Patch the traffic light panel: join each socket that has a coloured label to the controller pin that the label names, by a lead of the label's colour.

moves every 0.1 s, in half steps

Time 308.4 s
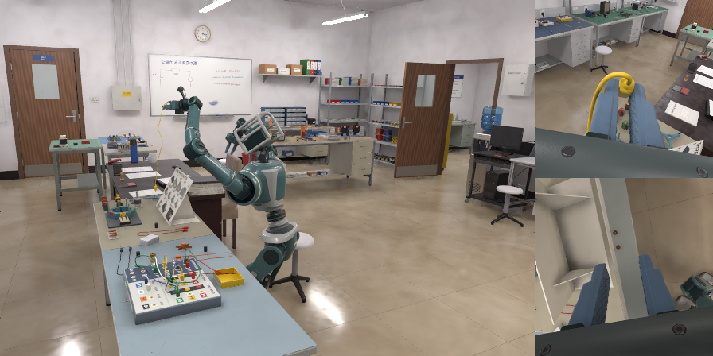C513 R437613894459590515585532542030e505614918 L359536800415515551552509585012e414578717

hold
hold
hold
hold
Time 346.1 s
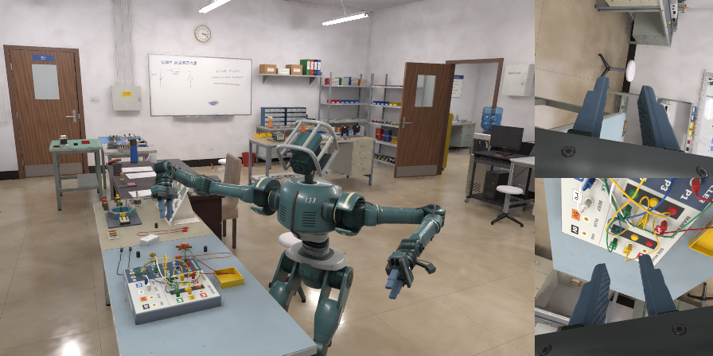C513 R397638646512589456550533580030e423626728 L597654528448536423459410485030e668626631

R558454502507470542500
R559450501507472542500
R561448502507476542500e500478492
R567446502509478541500
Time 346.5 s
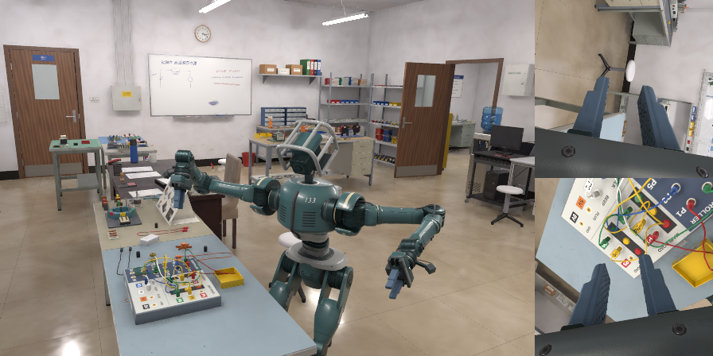C513 R410628646491592461521540589030e423622727 L597654528448536423459410485030e668626631

R571442503508482538500
R567446502507488528500
R555454502505494515500
R540468501
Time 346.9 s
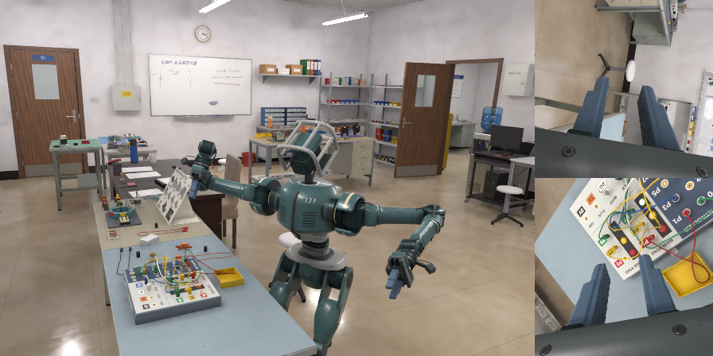C513 R424616647475590464504538593030e422616721 L597654528448536423459410485030e668626631

R524480501500498500500e501482490
R511490500e501490501
Re501494501
hold
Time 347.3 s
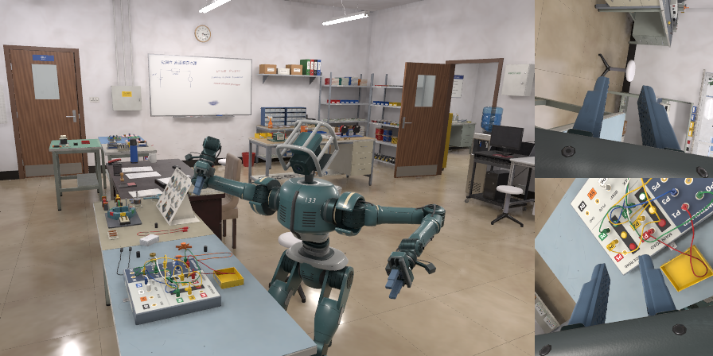C513 R427613647475590464503538593030e422614720 L597654528448536423459410485030e668626631

hold
hold
B499497496
B497492488
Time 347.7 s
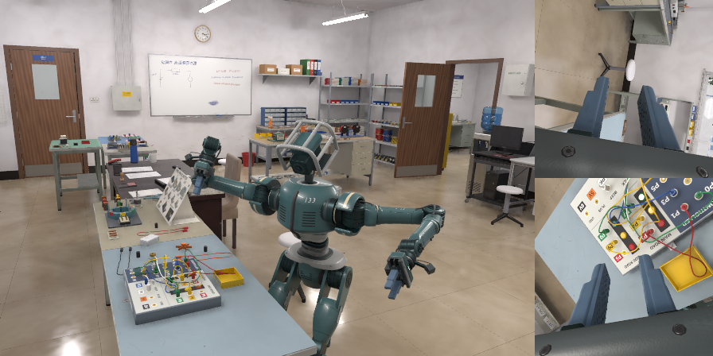C513 R427613648475590464504538593030e422614721 L595654528447536423459410485030e668626631

B494487478
B492483470
B490478462
B489473455
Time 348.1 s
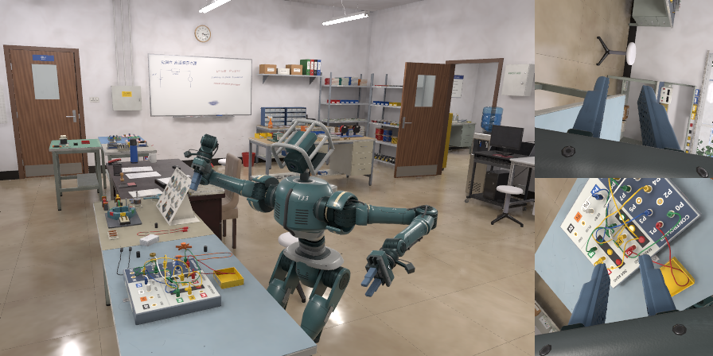C513 R419613668472590467513538592030e421614738 L575654532440536429458410489030e659626628

B487470449
B485468444
B484466441
B483464438
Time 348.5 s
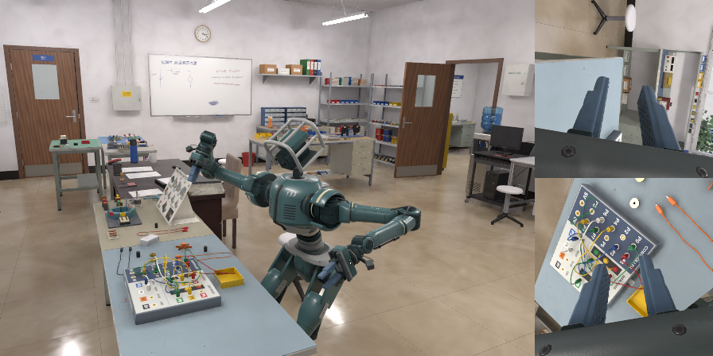C513 R411613704467590472528538588030e425614771 L542654543429536440457410497030e641626624

B483464437
B483464437
B484465439
B485466442
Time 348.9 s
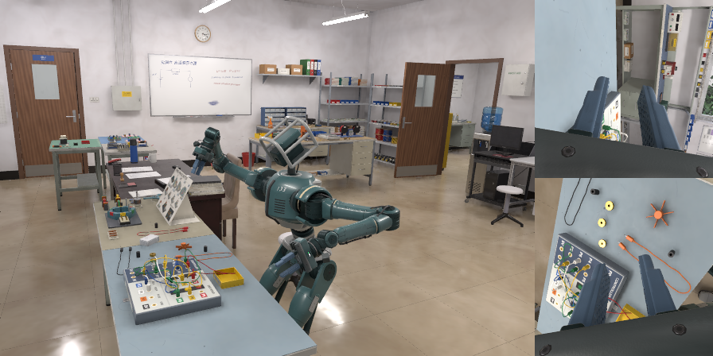C513 R409613745462590479544538582030e435614808 L508654562419536454457410505030e621626623

B486469446
B487472451
B489476458
B491480465
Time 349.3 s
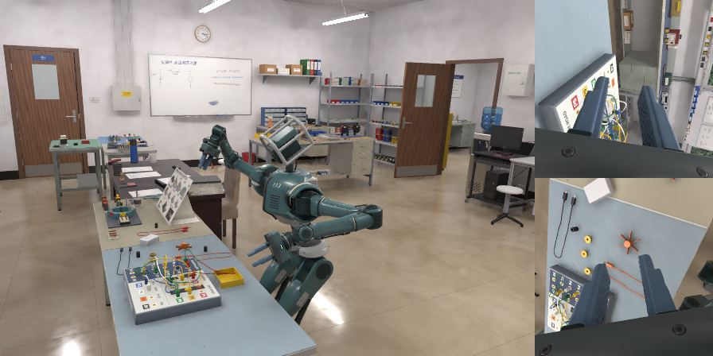C513 R413613775459590484555538575030e449614835 L486654581413536466458410511030e605626625

B493484473
B496489481
B498494490
B501497494
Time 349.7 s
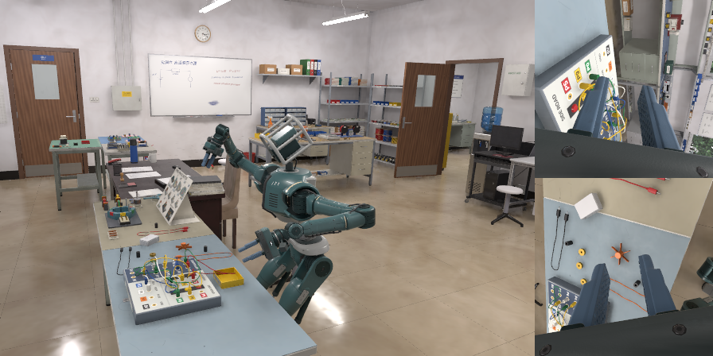C513 R415614785459590486558538572030e455614846 L478654588412536470458410513030e598626627

B504495489
B508489477
B512482465
B516476455
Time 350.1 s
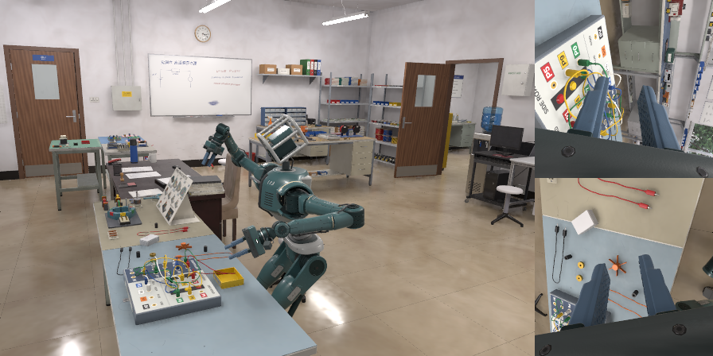C513 R414613798458590490564538567030e458614854 L461654596410536477460410516030e587626626

B519471445
B521468438
B522465432
B523463429
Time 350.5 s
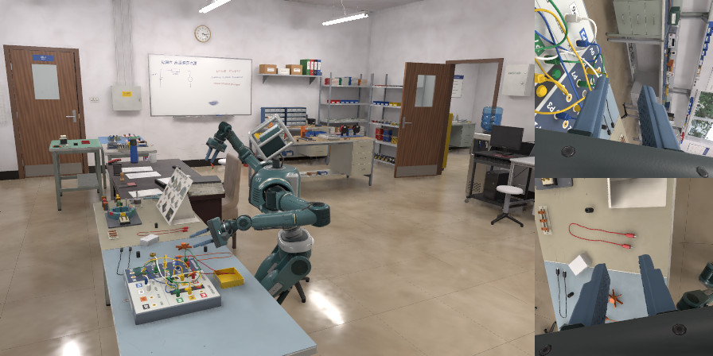C513 R415613831456590498575538554030e467614876 L423654624407536495463410523030e554626629

R501500501 B524462427
B524462427
B523463429
B521466434
